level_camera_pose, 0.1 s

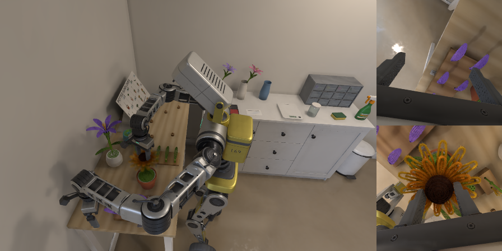R -186 782 658, 0 100 0, -85 0 52, 48. L -331 830 401, 0 100 0, -16 0 99, 110. Base. Camera 1031, 3 66 75, 100 -4 0
R454695414500600500415500552048 L417707350500600500484500599110 B500500500

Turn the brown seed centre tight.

R454696414500600500415500552045
